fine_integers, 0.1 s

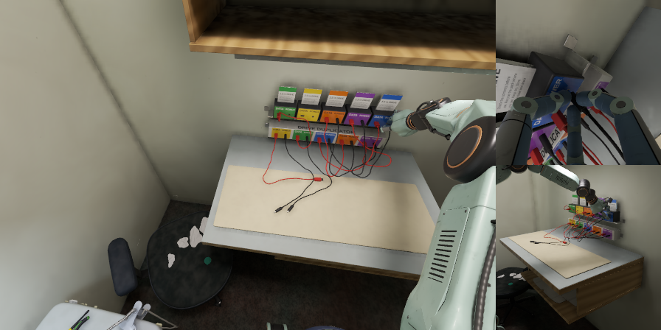R 766 -251 1025, 69 -3 -72, -72 2 -69, 10, tips 0 -19 147, 11 0 143, -10 -1 142. Base. Head 8 50. Camera 46 221 1554, 64 9 -77, 14 -99 0
76613,-25089,102452,-17510,18089,-7411,1042,0,-1921,14695,1059,-37,14316,-973,-131,14222,0,0,0,1411,8713

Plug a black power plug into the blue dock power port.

76970,-25100,102523,-17501,18080,-7431,926,0,-1913,14695,-922,-323,13232,939,-327,13118,9,1,-1,1406,8716
